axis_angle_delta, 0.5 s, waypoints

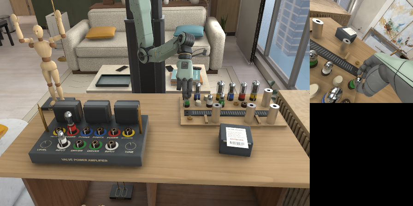R 448 256 92, 0 0 -100, 99 -10 0, 25, tips 20 34 149, 31 79 150, 8 78 150, -13 49 80. Base. Camera 1511 185 703, -84 -7 -53, -6 100 -4

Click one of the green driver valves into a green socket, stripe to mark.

position: 0.0 0.0 -1.2; rotation: 0.61 -0.79 0.05 0.1; gripper: 0.6; thumb: 0.1 0.5 -0.1; index: 0.0 -0.7 0.0; middle: 0.0 -0.4 -0.1; ring: 0.0 0.0 0.0
base: 0.0 0.0 0.0
